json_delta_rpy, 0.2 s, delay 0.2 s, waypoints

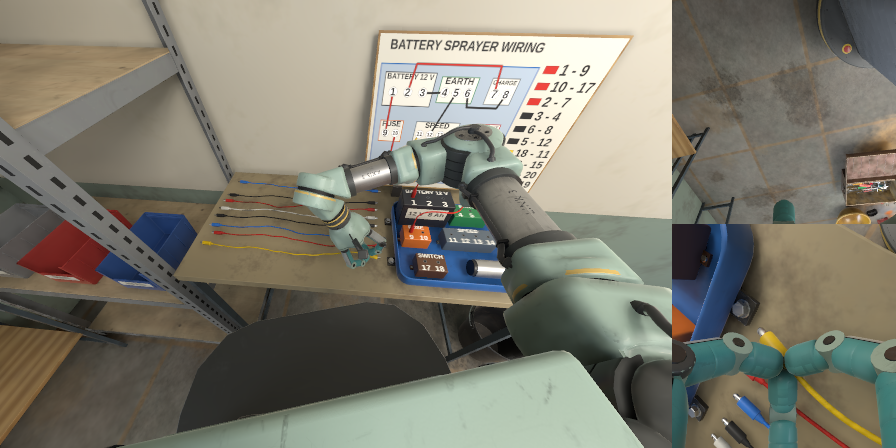R 387 -149 38, -16 -51 -85, 26 81 -53, 4, tips 0 -10 131, 9 4 132, -9 4 132. L 220 384 326, 0 0 -100, 0 -100 0, 142, tips 0 82 147, 71 -41 147, -71 -41 147. Base. Head -10 50. Camera 100 -11 531, 63 -11 -77, -17 -99 0

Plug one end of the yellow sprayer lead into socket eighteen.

{"right": {"position": {"x": -0.2, "y": -0.1, "z": 11.1}, "rotation": {"roll": -0.1, "pitch": 0.1, "yaw": 0.0}, "grip": 0.00, "thumb": {"thumb_x": 0.0, "thumb_y": 3.2, "thumb_z": -1.1}, "index": {"index_x": -6.0, "index_y": -2.7, "index_z": -3.4}, "middle": {"middle_x": 7.0, "middle_y": -3.0, "middle_z": -4.0}}, "left": {"position": {"x": -0.2, "y": -0.1, "z": 0.0}, "rotation": {"roll": 0.1, "pitch": 0.0, "yaw": 0.0}}, "base": {"forward": 0.5, "left": -0.4, "turn_left": 0.0}}
